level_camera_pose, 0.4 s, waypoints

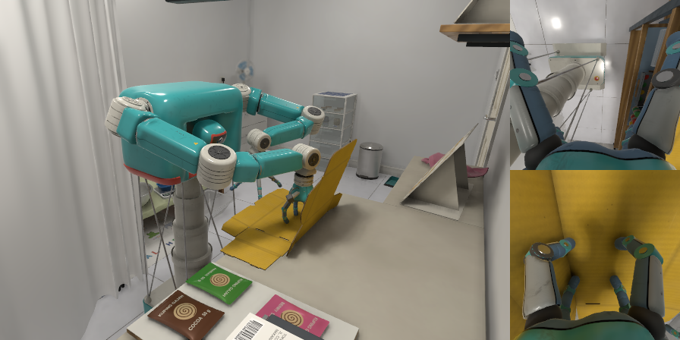R 159 512 940, 0 100 0, -20 0 98, 75, tips 0 -45 123, 44 0 123, 0 44 123, -45 0 123. L 14 519 1185, -3 99 13, 98 1 19, 126, tips 0 98 106, 99 0 106, 0 -96 109, -93 0 111. Base. Camera 1327, 1 34 94, 100 -2 0
R540628485500600500480500598075t500500500i500500500m500500500r500500500 L504630546497599513598501519126t500500500i500500500m500500500r500500500 B500500500

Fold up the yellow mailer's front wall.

R540630485500600500480500598077i492500501m500502501r494500501 L508618542494596526598501519126m500497496r491500489
